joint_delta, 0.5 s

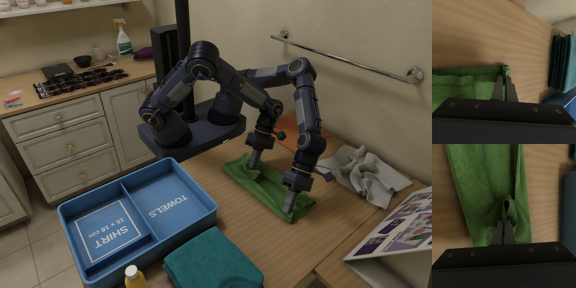R joints -35 53 11 94 -51 74 76, 422 -4 33, 16 -45 -88, -5 -89 45, 2. L joints 2 65 31 66 -25 39 23, 640 -56 26, 22 -57 -79, -7 -82 57, 5. Torso joints 450. Base. Camera 964 -587 733, -63 48 -61, 60 80 0

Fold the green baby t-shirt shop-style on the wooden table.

R501499499503499499501498 L498501499498500501501502 B500500500
